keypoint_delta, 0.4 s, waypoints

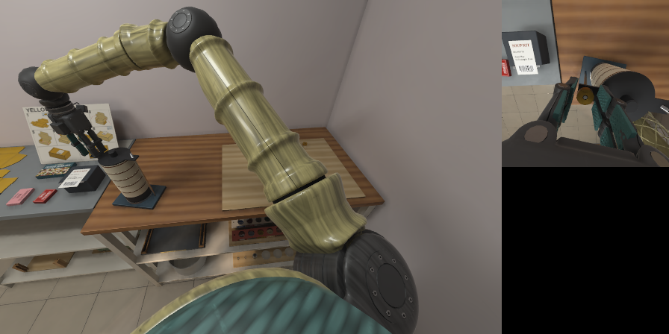R -584 407 532, 0 100 1, 98 1 -21, 37. Base. Head -44 43. Camera 678, 0 68 73, 100 0 0

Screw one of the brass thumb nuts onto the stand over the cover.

R501499501510501451489501545 B500500500
